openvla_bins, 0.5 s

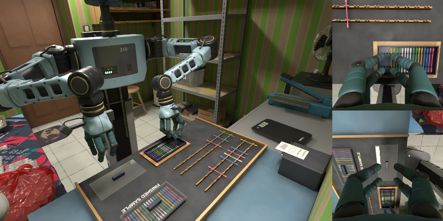R -192 125 563, 4 90 43, -68 -29 67, 26, tips 19 -21 131, 19 21 131, -19 21 131, -19 -21 131. L 35 100 783, 24 95 20, -73 32 -61, 8, tips 19 12 131, 19 -12 131, -19 -13 131, -19 12 131. Base. Camera 492, -4 -90 -43

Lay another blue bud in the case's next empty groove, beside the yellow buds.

128 128 128 128 128 128 60 128 128 128 128 128 128 128 128 128 128 128 128 205 115 134 113 133 115 19 128 128 128 128 128 128 128 128 128 128 128 128 128 128 128
